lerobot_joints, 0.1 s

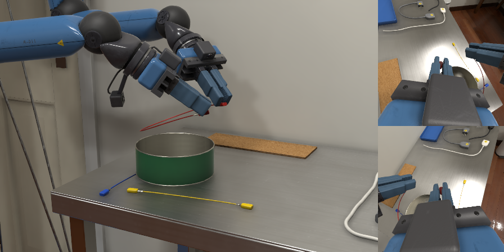R joints -18 10 85 13 -44 -17, 638 -2 158, 70 39 -60, 49 -87 0, 10. L joints -6 6 90 24 -47 -31, 630 92 154, 71 -38 -60, -47 -88 0, 10. Torso joints 786. Camera 1107 -862 389, -48 83 -27, 87 50 -2
{"right_j1.pos": -17.6, "right_j2.pos": 10.3, "right_j3.pos": 85.2, "right_j4.pos": 13.3, "right_j5.pos": -43.9, "right_j6.pos": -17.0, "right_grip.pos": 11, "left_j1.pos": -5.7, "left_j2.pos": 5.8, "left_j3.pos": 90.0, "left_j4.pos": 24.5, "left_j5.pos": -47.1, "left_j6.pos": -31.0, "left_grip.pos": 11, "t1.pos": 786.0}

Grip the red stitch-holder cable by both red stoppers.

{"right_j1.pos": -16.9, "right_j2.pos": 12.7, "right_j3.pos": 82.1, "right_j4.pos": 19.1, "right_j5.pos": -44.7, "right_j6.pos": -24.4, "right_grip.pos": 0, "left_j1.pos": -6.0, "left_j2.pos": 8.4, "left_j3.pos": 86.8, "left_j4.pos": 29.0, "left_j5.pos": -48.8, "left_j6.pos": -37.1, "left_grip.pos": 0, "t1.pos": 786.0}
